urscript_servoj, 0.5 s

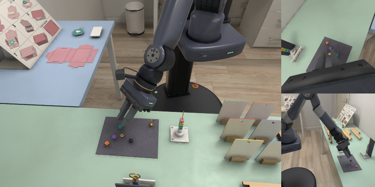R joints 42 50 90 100 -15 98, 461 -432 84, 27 -58 -77, -91 -42 -1, 19. Torso joints 480. Camera 819 -419 566, -69 9 -72, 18 98 -4
servoj([0.7284, 0.8742, 1.5646, 1.7485, -0.2567, 1.7159])
rq_move(211)
set_torso([0.480])

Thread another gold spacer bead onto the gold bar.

servoj([0.7200, 0.9344, 1.5263, 1.8231, -0.2851, 1.6763])
